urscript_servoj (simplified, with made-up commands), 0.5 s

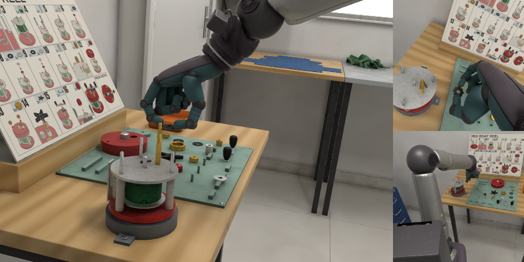R joints -2 17 -31 101 38 30 -18, 561 -161 116, 12 23 -97, 87 -48 0, 10, tips 18 30 107, 18 63 108, 6 45 65, -10 42 58, -22 41 53. Torso joints 520. Base. Camera 588 554 339, -10 -95 -29, -99 8 8
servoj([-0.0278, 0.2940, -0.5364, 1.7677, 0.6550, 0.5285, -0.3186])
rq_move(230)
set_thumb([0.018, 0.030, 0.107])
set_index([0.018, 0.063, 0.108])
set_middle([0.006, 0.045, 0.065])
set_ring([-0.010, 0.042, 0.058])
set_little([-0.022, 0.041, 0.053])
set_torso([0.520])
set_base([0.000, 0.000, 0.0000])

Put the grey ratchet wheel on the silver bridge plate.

servoj([-0.6978, 0.3584, -1.0911, 1.7586, 0.1374, 0.5557, 0.7072])
rq_move(255)
set_thumb([0.018, 0.033, 0.105])
set_index([0.019, 0.059, 0.106])
set_little([-0.021, 0.041, 0.052])
set_base([0.000, 0.000, 0.0003])
